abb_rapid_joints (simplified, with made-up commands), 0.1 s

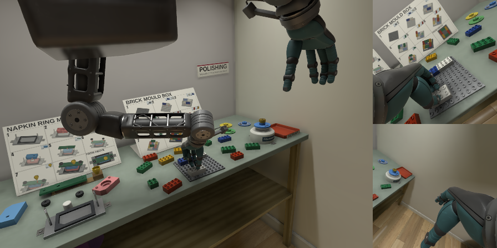R joints 85 51 -97 142 42 -88 94, 389 -113 354, 0 0 -100, 100 0 0, 96, tips 15 -12 123, 21 106 124, 4 106 125, -13 107 122. L joints -22 7 -29 108 -39 -101 115, 267 200 39, 1 -1 -100, -6 -100 1, 14, tips 15 -33 123, 23 -60 125, 6 -62 124, -10 -40 62. Torso joints 610. Base. Camera -63 -375 430, 45 84 -32, 86 -50 -9
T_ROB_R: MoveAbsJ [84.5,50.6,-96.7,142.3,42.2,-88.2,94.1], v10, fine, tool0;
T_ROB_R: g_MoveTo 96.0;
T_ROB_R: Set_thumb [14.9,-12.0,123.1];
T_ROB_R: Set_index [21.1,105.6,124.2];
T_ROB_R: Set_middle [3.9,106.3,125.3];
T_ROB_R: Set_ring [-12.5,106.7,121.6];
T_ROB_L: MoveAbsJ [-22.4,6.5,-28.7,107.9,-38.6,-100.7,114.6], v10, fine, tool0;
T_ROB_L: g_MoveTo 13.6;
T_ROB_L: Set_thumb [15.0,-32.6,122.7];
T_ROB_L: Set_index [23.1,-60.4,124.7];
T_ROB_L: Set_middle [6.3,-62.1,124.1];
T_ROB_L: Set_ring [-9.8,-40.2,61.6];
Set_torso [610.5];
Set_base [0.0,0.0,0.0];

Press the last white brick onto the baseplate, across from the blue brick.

T_ROB_R: MoveAbsJ [84.7,50.7,-96.5,142.5,42.5,-88.4,94.1], v20, fine, tool0;
T_ROB_L: MoveAbsJ [-22.4,6.4,-28.8,105.5,-38.5,-99.4,115.5], v100, fine, tool0;
T_ROB_L: g_MoveTo 11.7;
T_ROB_L: Set_thumb [15.4,-33.1,123.2];
T_ROB_L: Set_index [23.0,-59.1,124.3];
T_ROB_L: Set_middle [6.3,-61.0,124.0];
T_ROB_L: Set_ring [-9.9,-41.2,58.6];
Set_torso [608.8];
Set_base [0.1,0.0,0.0];
